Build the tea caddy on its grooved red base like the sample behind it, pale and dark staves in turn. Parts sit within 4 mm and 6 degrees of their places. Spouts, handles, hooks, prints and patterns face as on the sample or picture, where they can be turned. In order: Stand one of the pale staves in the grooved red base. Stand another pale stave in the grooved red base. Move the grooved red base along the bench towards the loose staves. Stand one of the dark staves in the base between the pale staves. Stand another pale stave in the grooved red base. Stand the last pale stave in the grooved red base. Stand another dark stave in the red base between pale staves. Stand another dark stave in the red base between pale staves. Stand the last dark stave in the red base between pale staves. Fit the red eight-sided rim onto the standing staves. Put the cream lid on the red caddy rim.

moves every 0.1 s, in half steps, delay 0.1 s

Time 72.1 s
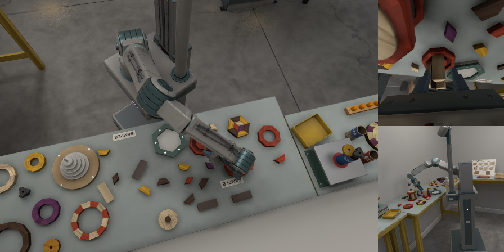C569 R536757323466584542421499439045e485678341

R423484419457508497500
R401492421439508494500
R393496429428506489500
R389500437425502486500
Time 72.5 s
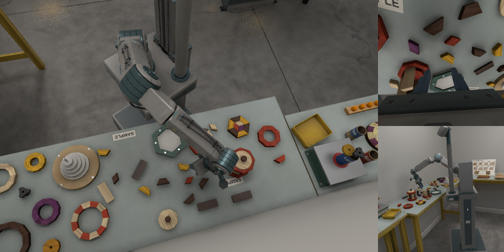C569 R519755306471595514418482446045e474666344

R383502441426496482500
R382504447433490480500
R380506455446484479500
R388506463458482478500
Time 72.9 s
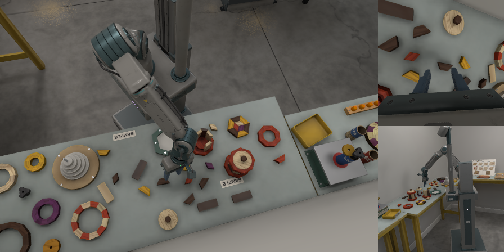C569 R495755294484592465416468456045e458645361

R402506473472482482500
R413506478479482484500
R408508479488482484500e437498512
R393510481494482484500
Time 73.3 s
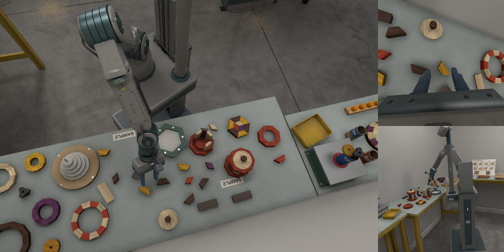C569 R474757289501584446418470452045e450639370

R382512483503486482500
R384512485510488480500e476508498
R391512491516490479500e502510486
R387514498520496480500e492518475
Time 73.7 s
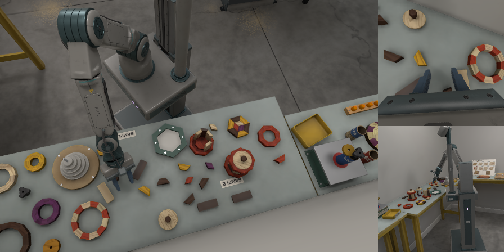C569 R450759286518585450419483443045e437640371

R386520507521500483500e474524472
R406524510515500490500
R433526509508500494500
R464524505
